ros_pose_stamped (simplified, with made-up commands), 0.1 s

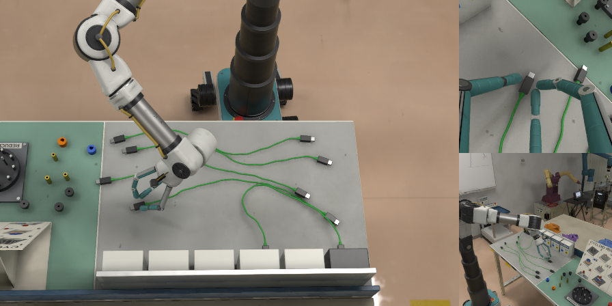R 529 -404 49, 10 -57 -82, -98 -18 0, 19, tips 0 -31 199, 7 4 199, -7 4 199. Base. Camera 1171 -298 1753, -40 8 -91, 11 99 4
pose: {position: {x: 0.5294, y: -0.4042, z: 0.0491}, orientation: {x: 0.732, y: -0.611, z: 0.230, w: 0.194}}
gripper: {position: 0.0189}
thumb: {thumb_x: 0.0000, thumb_y: -0.0310, thumb_z: 0.1991}
index: {index_x: 0.0070, index_y: 0.0040, index_z: 0.1990}
middle: {middle_x: -0.0073, middle_y: 0.0043, middle_z: 0.1995}
base: {forward: 0.0000, left: 0.0000, turn_left: 0.000}

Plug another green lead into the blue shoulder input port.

pose: {position: {x: 0.5297, y: -0.4048, z: 0.0381}, orientation: {x: 0.735, y: -0.608, z: 0.235, w: 0.188}}
gripper: {position: 0.0195}
thumb: {thumb_x: 0.0000, thumb_y: -0.0311, thumb_z: 0.1986}
index: {index_x: 0.0070, index_y: 0.0041, index_z: 0.1989}
middle: {middle_x: -0.0079, middle_y: 0.0045, middle_z: 0.1994}
base: {forward: 0.0000, left: -0.0001, turn_left: 0.000}
